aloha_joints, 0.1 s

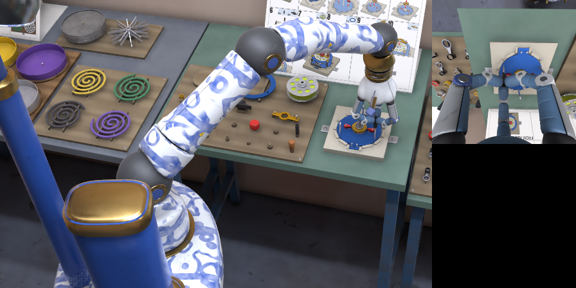R joints 56 52 -1 65 1 62 -101, 392 -497 73, 1 -2 -100, 71 70 -1, 5, tips 0 -11 132, 9 5 131, -9 5 131. Torso joints 512. Base. Camera -878 -301 1317, 69 11 -71, 5 -99 -10
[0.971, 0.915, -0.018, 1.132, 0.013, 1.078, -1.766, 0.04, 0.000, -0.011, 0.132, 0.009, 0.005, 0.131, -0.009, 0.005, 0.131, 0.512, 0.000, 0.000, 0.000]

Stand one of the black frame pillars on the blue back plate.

[0.971, 0.922, -0.018, 1.136, 0.013, 1.067, -1.766, 0.00, 0.000, -0.007, 0.129, 0.004, 0.001, 0.127, -0.005, 0.001, 0.128, 0.512, 0.000, 0.000, 0.000]
